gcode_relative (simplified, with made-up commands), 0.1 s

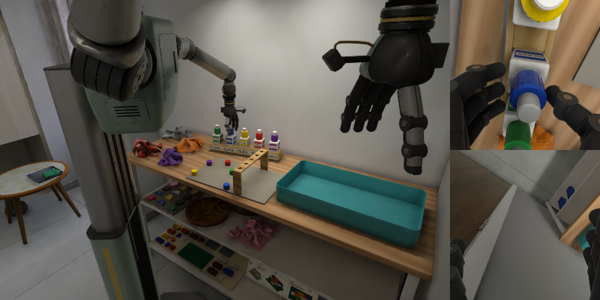R 515 -383 511, 0 0 -100, 0 100 0, 126, tips 0 -75 145, 23 74 147, 0 74 147, -23 74 147. L 298 720 141, 0 0 -100, -38 -92 0, 42, tips 0 31 145, 23 -29 146, 0 -29 146, -23 -29 146. Base. Camera 289 -753 670, -2 91 -41, 100 0 -5

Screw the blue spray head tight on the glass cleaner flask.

T2 G91 G1 X0.1 Y0.4 Z0.1 A0.0 B0.0 C5.8 S32.7
